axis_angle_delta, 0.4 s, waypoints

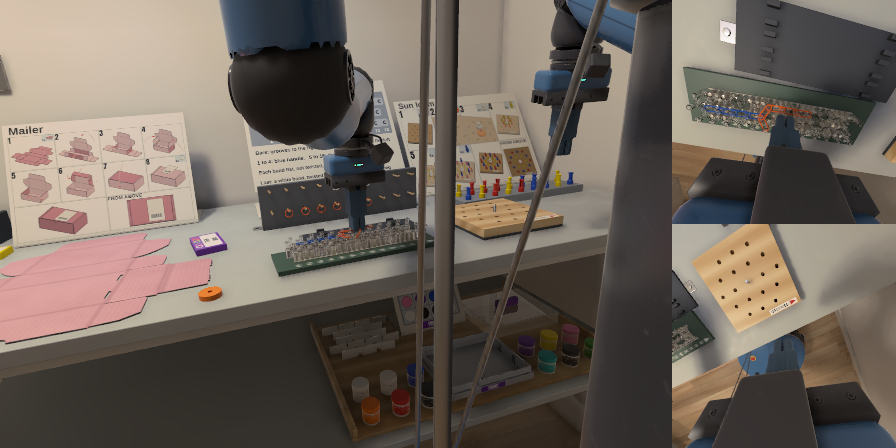R 433 -187 164, 14 0 -99, 0 -100 0, 2. L 424 165 58, 4 1 -100, 31 -95 0, 1. Base. Camera -223 172 250, 96 4 -28, 2 -100 -8

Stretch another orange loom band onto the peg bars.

right position: 0.2 0.0 0.0; rotation: 0.36 0.93 -0.08 0.8; gripper: 0.6
left position: -0.5 -0.4 -0.2; rotation: -0.38 0.93 0.00 2.2; gripper: 0.5
base: 0.0 0.0 0.0
